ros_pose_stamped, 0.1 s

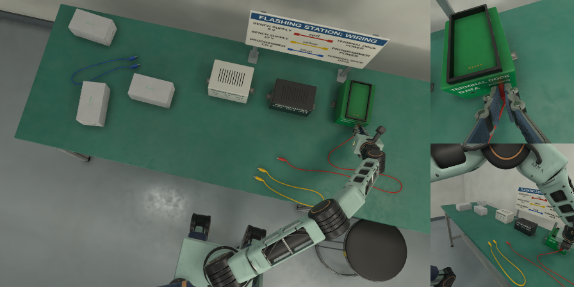R 669 -428 810, 62 -1 -79, 0 -100 0, 11. Base. Camera 177 65 2317, 20 5 -98, 22 -98 0
pose: {position: {x: 0.6690, y: -0.4280, z: 0.8102}, orientation: {x: 0.945, y: -0.002, z: 0.326, w: 0.003}}
gripper: {position: 0.0105}
base: {forward: 0.0000, left: 0.0000, turn_left: 0.000}

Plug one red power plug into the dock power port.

pose: {position: {x: 0.6729, y: -0.4272, z: 0.8122}, orientation: {x: 0.941, y: -0.002, z: 0.337, w: 0.006}}
gripper: {position: 0.0000}
base: {forward: -0.0001, left: -0.0002, turn_left: 0.000}
